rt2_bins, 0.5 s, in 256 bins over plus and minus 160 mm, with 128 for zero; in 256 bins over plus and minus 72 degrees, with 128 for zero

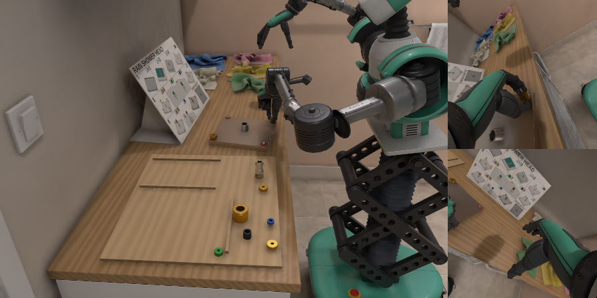R 399 -327 239, 0 0 -100, 100 0 0, 96, tips 15 -12 123, 21 106 124, 4 106 125, -13 107 122, -28 104 102. L 405 -90 39, 0 0 -100, -19 98 0, 22, tips 15 -30 124, 23 -68 125, 5 -65 125, -9 -40 59, -22 -40 54. Base. Camera 446 1185 625, 10 -87 -49, -100 -10 -3

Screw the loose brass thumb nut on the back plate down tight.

0 128 128 128 128 128 128 0 128 128 128 128 128 128 128 128 128 128 128 128 128 128 128 128 127 128 128 128 229 194 129 130 129 129 129 129 129 127 129 128 128 134 127 129 133 128 128 128
